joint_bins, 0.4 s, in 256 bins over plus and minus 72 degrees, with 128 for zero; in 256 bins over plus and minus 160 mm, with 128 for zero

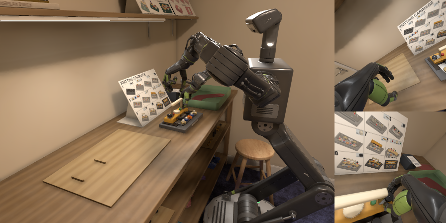R joints 79 53 -90 126 42 -99 126, 456 -227 78, 16 14 -98, 65 -76 0, 29, tips 15 25 124, 24 69 125, 6 70 126, -10 41 62, -21 40 55. L joints 137 57 -104 128 92 -82 70, 394 192 304, -1 0 -100, -100 1 1, 31, tips 15 -23 124, 24 -69 125, 6 -70 125, -10 -40 66, -21 -39 60. Torso joints 369. Base. Camera 149 1107 574, 28 -89 -37, -96 -29 -1

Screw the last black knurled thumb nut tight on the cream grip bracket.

132 154 124 124 143 196 45 79 128 128 128 128 128 128 128 128 128 128 128 131 128 127 129 128 128 128 127 128 128 128 84 128 128 128 128 128 128 128 128 128 128 128 128 128 128 128 127 128 128 128
